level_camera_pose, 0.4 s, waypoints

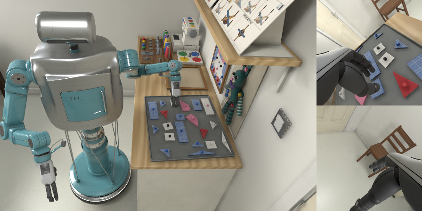R -397 940 483, 0 100 0, 32 0 -95, 96, tips 15 -12 123, 21 106 124, 4 106 125. L 146 875 998, 0 100 0, -19 0 98, 27, tips 15 -25 124, 24 -68 125, 6 -68 126. Base. Camera 986, 4 67 74, 100 -6 0
R401735371500600500532500405096t500500500i500500500m500500500 L537719499500600500481500598027t500500500i500500500m500500500 B500500500

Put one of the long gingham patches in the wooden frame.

L512730507500600500486500599027i500500501
